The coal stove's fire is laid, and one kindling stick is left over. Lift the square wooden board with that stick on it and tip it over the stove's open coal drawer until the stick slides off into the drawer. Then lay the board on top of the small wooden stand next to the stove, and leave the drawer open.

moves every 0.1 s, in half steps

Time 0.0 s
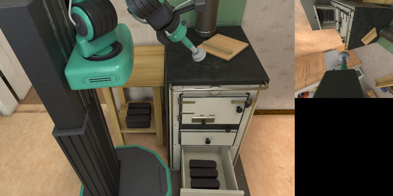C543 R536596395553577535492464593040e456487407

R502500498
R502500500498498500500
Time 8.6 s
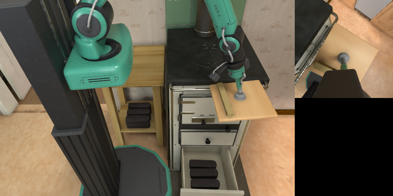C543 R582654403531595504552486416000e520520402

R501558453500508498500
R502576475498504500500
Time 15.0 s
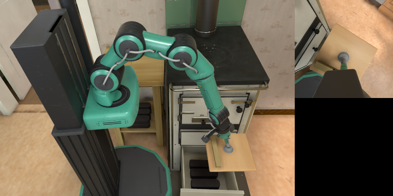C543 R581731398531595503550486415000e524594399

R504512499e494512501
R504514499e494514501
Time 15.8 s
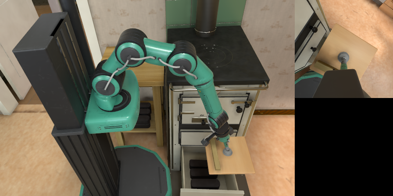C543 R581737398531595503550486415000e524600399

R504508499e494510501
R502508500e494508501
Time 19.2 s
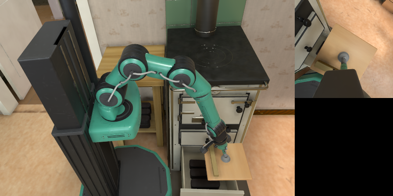C543 R581750398531595503550486415000e524614399

R504502499e494504501
R502506500e494506501
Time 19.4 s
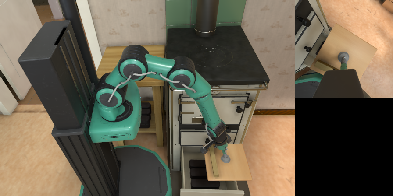C543 R581751398531595503550486415000e524615399

R502506500e494506501
R504504499e494504501
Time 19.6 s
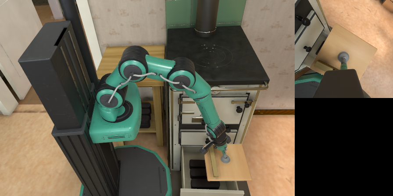C543 R581752398531595503550486415000e524616399

R504502499e494502501
R504502499e494502501
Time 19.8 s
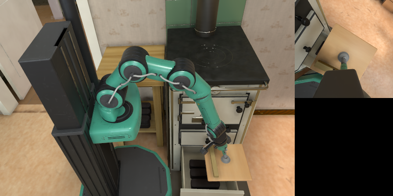C543 R581753398532595503550486415000e524616399

R502502500e496504501
Re494500501
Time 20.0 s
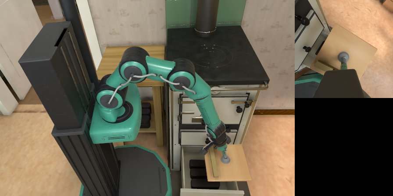C543 R581753398532595503550486415000e524617399

R502500498e494500501
R502502498e494502501
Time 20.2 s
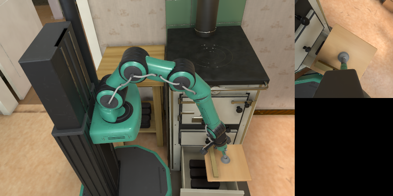C543 R581753398532595503550486415000e524617399

Re494502501
R504500499
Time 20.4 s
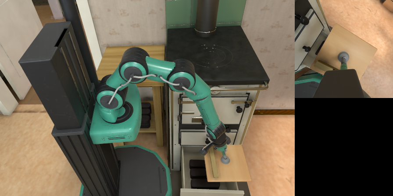C543 R581754398531595503550486415000e524617399

Re494500501
R502500500
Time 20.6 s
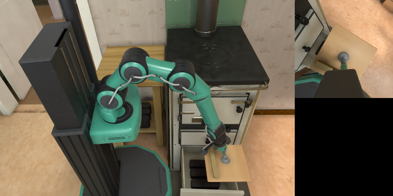C543 R581754398531595503550486415000e524618399

hold
hold
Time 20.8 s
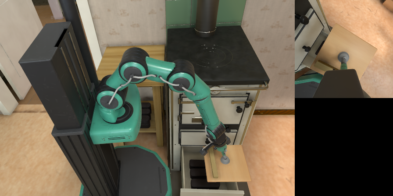C543 R581754398531595503550486415000e524618399

hold
hold
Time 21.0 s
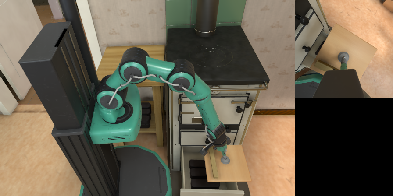C543 R581754398532595503550486415000e524618399

hold
hold
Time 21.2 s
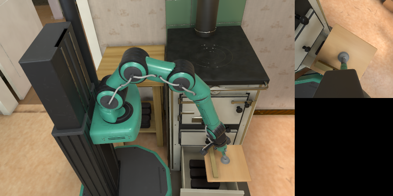C543 R581754398531595503550486415000e524618399

hold
hold
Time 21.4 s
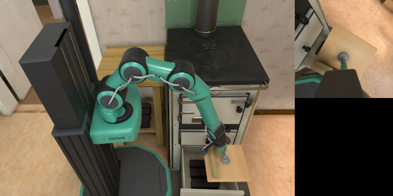C543 R581754398531595503550486415000e524618399

hold
hold
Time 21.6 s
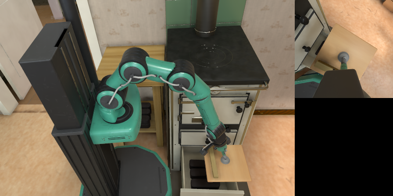C543 R581754398531595503550486415000e524618399

hold
hold
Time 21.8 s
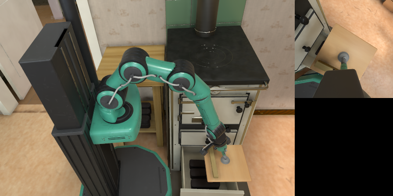C543 R581754398531595503550486415000e524618399

hold
R502504502496500499500
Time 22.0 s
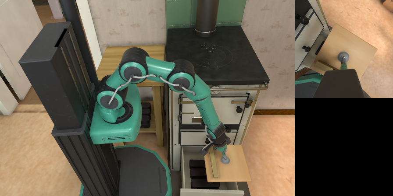C543 R581754398532595503550486415000e524618399

R505512503493502497500
R512532508493502495500
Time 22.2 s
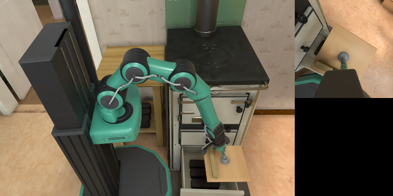C543 R581755398532595500550484415000e525619400

R521548512495502493500
R521560514498500490500
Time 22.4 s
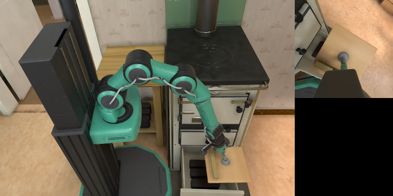C543 R583762400534594498549480415000e526624402

R521560516499500486500
R519554517501500484500
